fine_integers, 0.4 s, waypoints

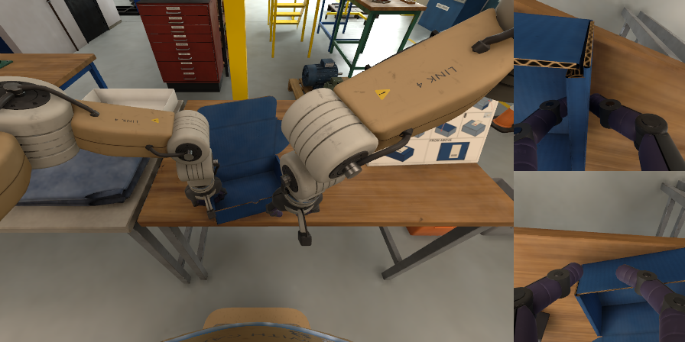R 344 -77 132, 26 -2 -97, -2 100 -2, 30, tips 0 -23 146, 0 23 147. L 435 148 33, 22 10 -97, -41 91 0, 4, tips 0 -4 144, 0 -24 145. Base. Head 0 49. Camera 99 1 566, 66 0 -75, 0 -100 0
34444,-7681,13215,-317,28776,-285,3018,0,-2335,14612,0,2343,14690,43530,14759,3271,-6150,28317,749,365,0,-366,14390,0,-2391,14510,0,0,0,6,8505

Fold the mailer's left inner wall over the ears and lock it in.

34376,-7751,13192,-324,28786,-294,2990,0,-2305,14609,0,2368,14712,43743,14084,3255,-9336,27438,1175,0,0,-2353,13006,0,814,13116,-5,-8,1,2,8511
